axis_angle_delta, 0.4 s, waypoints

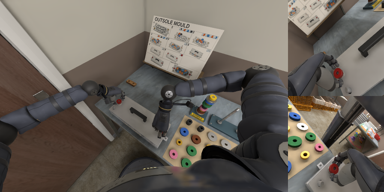R 282 -160 85, 0 -1 -100, -86 51 -1, 26, tips 14 26 124, 24 67 125, 6 67 125, -10 41 57, -21 41 52. L 535 49 89, 0 0 -100, -54 84 0, 39, tips 15 -20 125, 24 -73 125, 6 -74 125, -10 -40 66, -21 -39 59. Base. Head -14 52. Camera 123 -18 630, 60 -15 -79, -25 -97 0

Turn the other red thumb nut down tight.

right position: -0.1 -0.1 0.0; rotation: 0.01 -0.01 -1.00 46.2; gripper: 1.2; thumb: 0.3 1.2 -0.3; index: -0.1 -0.7 -0.2; middle: 0.0 -0.4 -0.1; ring: 0.0 0.1 -0.1; little: 0.0 0.1 0.0
left position: 0.0 0.0 0.0; rotation: 0.00 -0.01 1.00 41.4; gripper: 3.9; thumb: 0.0 0.0 0.0; middle: 0.0 0.1 0.0; ring: 0.0 0.0 0.0; little: 0.0 0.0 0.0
base: 0.0 0.0 0.0
head: 0.9 -0.4
